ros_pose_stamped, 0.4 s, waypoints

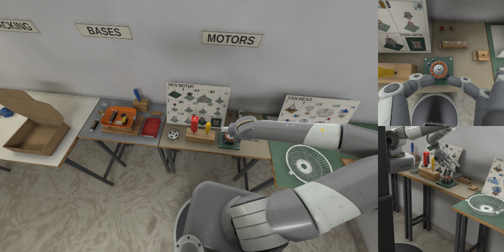R 523 29 160, 49 1 -87, 7 -100 3, 27, tips 0 -26 158, 30 124 157, 0 24 160, -30 124 157. Base. Camera 8 175 910, 54 14 -83, 26 -97 0
pose: {position: {x: 0.5228, y: 0.0287, z: 0.1601}, orientation: {x: 0.967, y: 0.036, z: 0.252, w: 0.006}}
gripper: {position: 0.0270}
thumb: {thumb_x: 0.0000, thumb_y: -0.0263, thumb_z: 0.1584}
index: {index_x: 0.0303, index_y: 0.1244, index_z: 0.1572}
middle: {middle_x: 0.0000, middle_y: 0.0241, middle_z: 0.1604}
ring: {ring_x: -0.0303, ring_y: 0.1241, ring_z: 0.1572}
base: {forward: 0.0000, left: 0.0000, turn_left: 0.000}

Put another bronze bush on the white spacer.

pose: {position: {x: 0.6588, y: -0.0374, z: 0.1115}, orientation: {x: 0.971, y: 0.032, z: 0.238, w: 0.006}}
gripper: {position: 0.0281}
thumb: {thumb_x: 0.0000, thumb_y: -0.0272, thumb_z: 0.1583}
index: {index_x: 0.0303, index_y: 0.1248, index_z: 0.1574}
middle: {middle_x: 0.0000, middle_y: 0.0247, middle_z: 0.1604}
ring: {ring_x: -0.0303, ring_y: 0.1239, ring_z: 0.1575}
